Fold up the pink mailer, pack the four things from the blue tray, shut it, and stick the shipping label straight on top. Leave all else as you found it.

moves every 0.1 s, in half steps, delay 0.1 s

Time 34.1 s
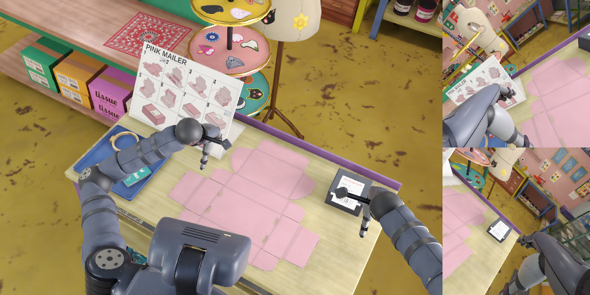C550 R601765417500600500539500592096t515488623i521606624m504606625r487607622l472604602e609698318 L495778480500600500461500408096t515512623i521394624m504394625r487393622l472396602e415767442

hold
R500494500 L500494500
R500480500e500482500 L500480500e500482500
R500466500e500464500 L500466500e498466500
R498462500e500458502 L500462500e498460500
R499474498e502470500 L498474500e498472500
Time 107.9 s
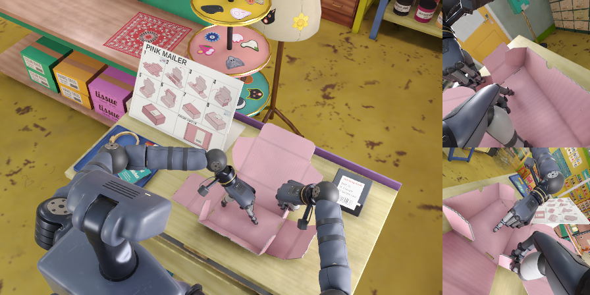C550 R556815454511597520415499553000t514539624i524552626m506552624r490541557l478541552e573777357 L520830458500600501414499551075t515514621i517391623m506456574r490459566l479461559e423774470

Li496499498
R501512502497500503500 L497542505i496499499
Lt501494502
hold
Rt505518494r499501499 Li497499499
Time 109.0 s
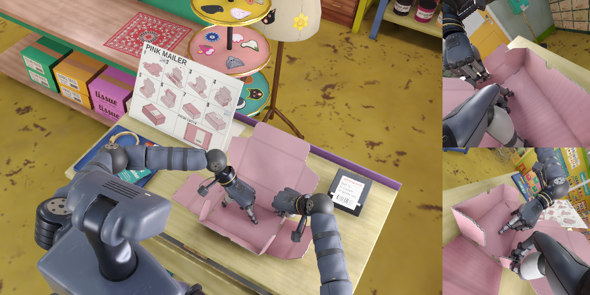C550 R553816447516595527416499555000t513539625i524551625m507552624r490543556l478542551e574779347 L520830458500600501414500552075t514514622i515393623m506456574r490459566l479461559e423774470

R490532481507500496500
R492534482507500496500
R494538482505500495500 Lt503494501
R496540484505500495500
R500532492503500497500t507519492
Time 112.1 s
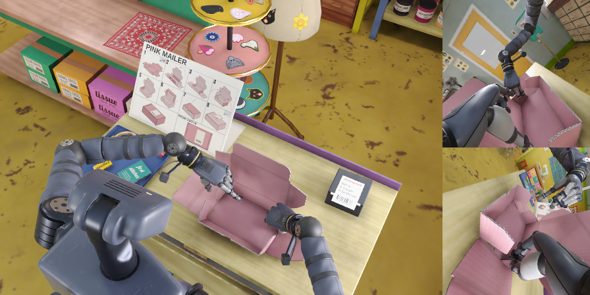C550 R550822442522590537416498554000t514539624i524551625m507553624r490543556l478542551e574782336 L506800457538592497422534552072t515512623i515394624m506456574r490459566l479461559e392771470

hold
Lt517491502i501494497m500500505r500500501
Lt547461497i504483492m498489532r500502515l500502505
Lt559431480i508470481m497446551r497477547l497493528
Lt538411460i509473480m498402529r492426549l487460544
Lt497418454i507483486m500402494r493396513l479422524
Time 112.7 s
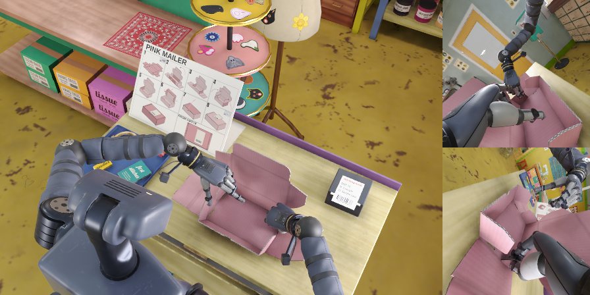C550 R550822442522590537416498554000t514539624i524551625m507553624r490543556l478542551e574782336 L506801457538592497422534552050t572465614i521371611m503429621r489454600l481460577e392771470

Lt478447469l481428501
Li502494494m501480484l494453482
Lt490493497m500495495r500490492l501489491
L500506502500500498500t496498499l502494494
L487530501507504487500i500498497r500499499
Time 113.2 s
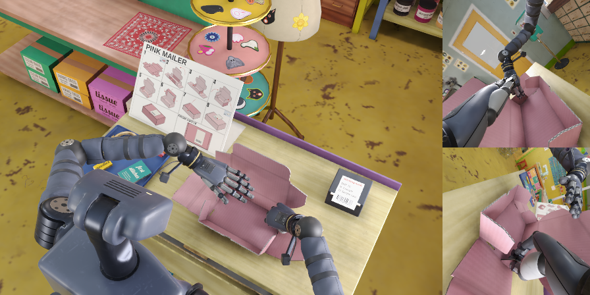C550 R550822442522590537416498554000t514539624i524551625m507553624r490543556l478542551e574782336 L506801457539592497422534552030t556397575i527356597m504347602r483355598l460381589e391772470

L475556502514506477500r500499499
L468568502515508473500r500500499
L468568502515508473500i500499498r500501500e450540461
L471566501517508473500i500499498r500500499
L475564502517508473500
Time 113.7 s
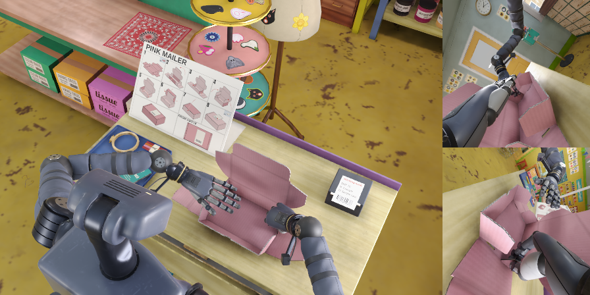C550 R550822442522590537416498554000t514539624i524551625m507553624r490543556l478542551e574782336 L498817457560580506435544562029t556396574i526358600m504347602r483357599l460377586e378782460

L488550507510506484500
L505532514
L513520516498500501500
L511518515492500506500
L509514513483500510500t499500500
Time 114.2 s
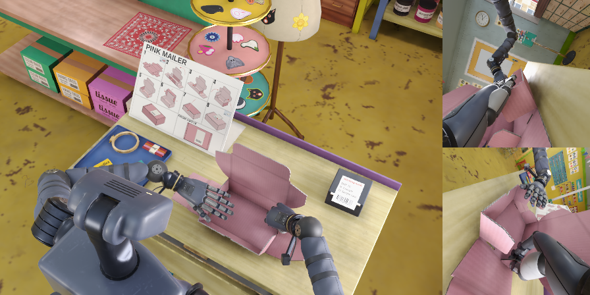C550 R550822442522590537416498554000t514539624i524551625m507553624r490543556l478542551e574782336 L498825460565576506440546565028t556396574i526359600m504347602r483355597l460377586e378789456

L507514512475500517500
L507516512473500518500t499500501
L510516511470500519500e531494516
L508518510470500519500e531494516
L506518510473500518500t501501501
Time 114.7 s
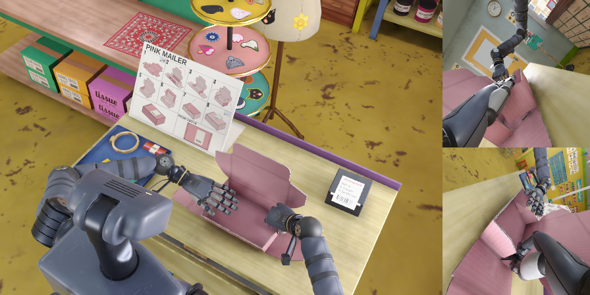C550 R550822442522590537416498554000t514539624i524551625m507553624r490543556l478542551e574782336 L499828462553584487432551553027t554395574i526359600m504347602r483355597l460377586e385789459

L506518510473500518500t502501501
L506518508470500519500t503501501
L505520505470500519500
L505520505473500518500t502501500
L503522503483500512500
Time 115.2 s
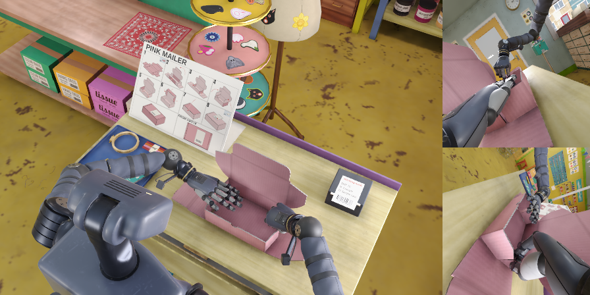C550 R550822442522590537416498554000t514539624i524551625m507553624r490543556l478542551e574782336 L499832463539585464424552539028t556396574i526359600m504347602r483355597l460377586e393789461

L502526500492500506500
Lt500500501
R504518501 L500526502t499500501l499501501
L500526502495500505500
Lt500501501l498502502
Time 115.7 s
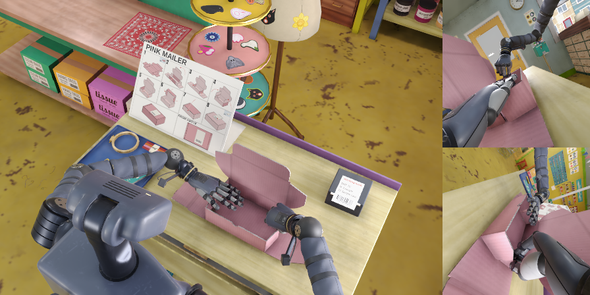C550 R550822442522590537416498554000t514539624i524551625m507553624r490543556l478542551e574782336 L500832463537584461423551538028t557396574i526359600m504347602r483355597l461376584e396789461

Rt508518493m499495499 Lt500501501
Rt504509497i499496498m500497499 Lt499501501
Rt500499500i500501500m501500500 Ll498502502
Rt500498500i500502500m500502500 Lt501501502l498502503
Rt501497500i500503500m500503500 Lt503501502
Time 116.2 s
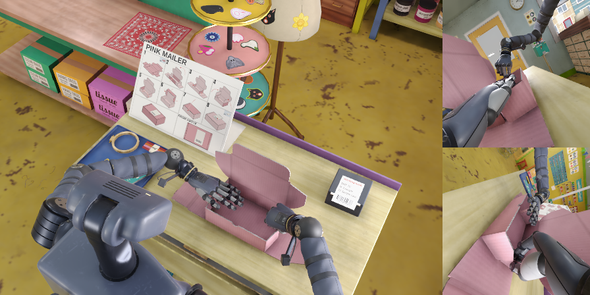C550 R550823442522590537416498554001t513538624i524553625m507554625r490543556l478542551e574782336 L500832463537584461423552538028t554396574i526359600m504347602r483355597l460376584e396789461

Rt501497500i500504500m500504500
Rt501492500i500511500m500509500r500498502l500499502 Lt500500501l499502502
Rt501486500i500516500m500517500r500499503 L498526500t499500501l499502502
Ri500514500m499513501r500498507l501498506 Ll499503503
Rl501499503
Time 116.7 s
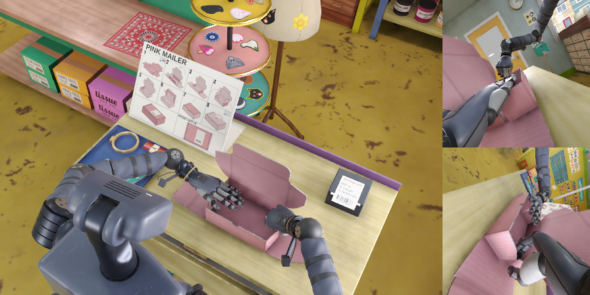C550 R550824441522591536416499555025t515527624i524566625m507567624r490541558l478541553e574783336 L500832463538584462423552538029t557397575i526359600m504347602r483355597l460378586e396789461

Ll499501500
Rr500500502l501499503
Rr500500502 Lt501500500l499500499
R503494505r500500502 Ll499500498
R503480505r500500502l500500502 Lt499500500l499500498
R505466505492500506500 Ll499499497
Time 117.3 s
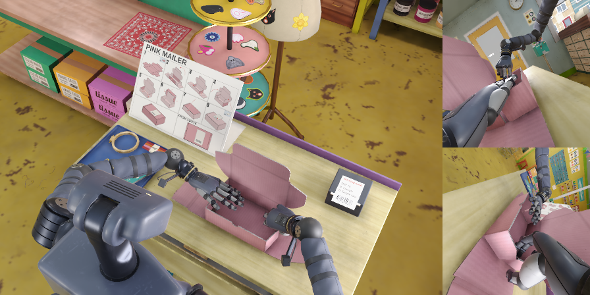C550 R550823442522591536416499555034t515522624i524571625m506571625r490540564l479539558e574782336 L500832463538584462423552538029t558397575i526359600m504347602r483355597l460379588e396789461

R504458507480500516500 Ll499499497
R506452510472500522500e509470546 Ll498498496
R505450512471500524500 Lt499500500l498498495
R508454508472498522500 Ll498497494
R514460503472498522500 Lt500500501l498497494
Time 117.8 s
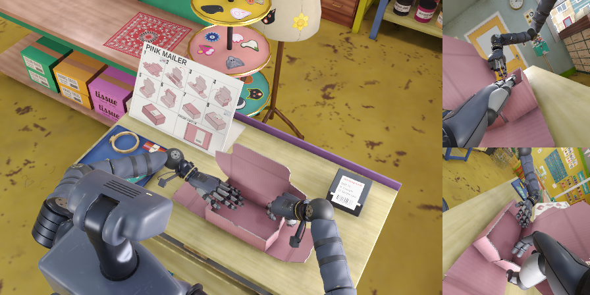C550 R551811442509598520417496555034t515522624i524571625m506571625r490540566l479539560e576776345 L500832463538584462423552538028t555396574i526359600m504347602r483355597l460377585e396789461

R532468487480498522500 Lt502500501l498497494
R554476466493498521500 Lt500500501l498498495
R575486448503498521500 Lt499500501l498498495
R583498438509498521500 Lt499500501l498498495
R586504437512498519500 Lt498500501l498499495
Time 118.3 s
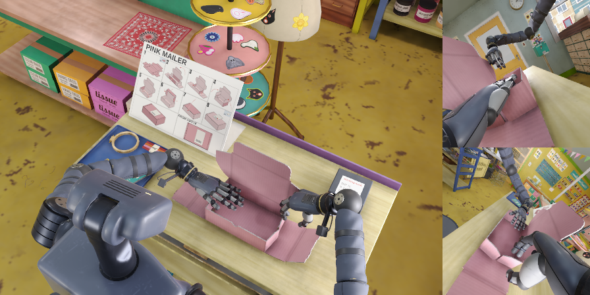C550 R560803434489599508417486554034t515522624i524571625m506571625r490540566l479539560e578773345 L500832463537584461423552538028t557396574i526359600m504347602r483355597l459373580e396789461

R585504439510498517500 Ll499499496
R583510440510498519500e505494464 Ll499500497
R580518442512496519500 Ll500503502
R563536456515498522500 Lt500501502l501503505
R534562478516500527500 Ll501503506
